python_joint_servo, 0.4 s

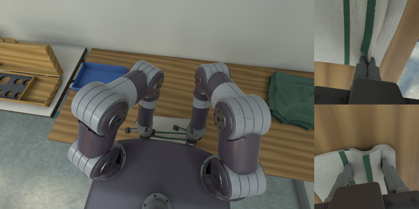R joints -16 45 53 103 1 -22 107, 255 -134 14, 1 0 -100, -100 2 -1, 58. L joints -27 32 67 97 0 -16 -64, 236 99 28, 1 0 -100, -100 2 -1, 6. Torso joints 823. Base. Head 8 62. Camera 5 9 880, 46 7 -88, 14 -99 0
right.servo_j([-0.278, 0.787, 0.918, 1.806, 0.009, -0.381, 1.859])
right.gripper.move(0.058)
left.servo_j([-0.476, 0.567, 1.161, 1.691, 0.004, -0.284, -1.115])
left.gripper.move(0.006)
torso.move(0.823)
base.move(0.000, 0.000, 0.000)
head.move(0.141, 1.082)

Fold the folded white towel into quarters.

right.servo_j([-0.279, 0.795, 0.923, 1.799, 0.012, -0.394, 1.857])
left.servo_j([-0.480, 0.532, 1.160, 1.726, 0.003, -0.283, -1.110])
left.gripper.move(0.005)
